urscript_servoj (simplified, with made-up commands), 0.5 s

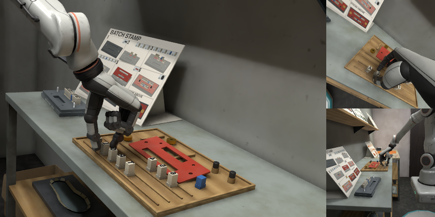R joints 51 -1 125 30 47 -92, 432 -285 41, -5 0 -100, 100 0 -5, 9, tips 29 44 177, 29 90 178, 7 58 91, -14 53 83, -30 53 77. Torso joints 365. Base. Camera 15 -1037 388, 58 76 -27, 81 -58 12
servoj([0.8834, -0.0125, 2.1875, 0.5291, 0.8127, -1.6139])
rq_move(239)
set_thumb([0.029, 0.044, 0.177])
set_index([0.029, 0.090, 0.178])
set_middle([0.007, 0.058, 0.091])
set_ring([-0.014, 0.053, 0.083])
set_little([-0.030, 0.053, 0.077])
set_torso([0.365])
set_base([0.000, 0.000, 0.0000])

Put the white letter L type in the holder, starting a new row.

servoj([0.8843, -0.0162, 2.1908, 0.5307, 0.8123, -1.6154])
rq_move(255)
set_thumb([0.029, 0.050, 0.177])
set_index([0.030, 0.083, 0.178])
set_ring([-0.014, 0.054, 0.083])
set_little([-0.029, 0.053, 0.078])
set_base([0.000, 0.000, 0.0002])
